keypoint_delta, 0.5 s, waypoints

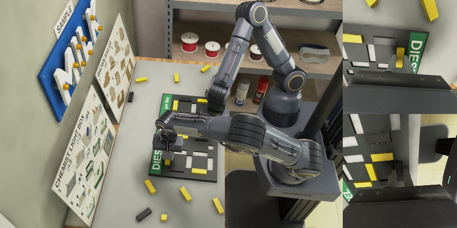R 182 1080 807, 0 100 0, 99 0 -11, 19. L -7 1081 668, 0 100 0, -99 0 11, 19. Base. Camera 2008, 0 77 64, 100 -1 0

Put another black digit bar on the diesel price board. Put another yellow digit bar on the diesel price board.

R500506500509501500492501502 L500505501509500498491500500
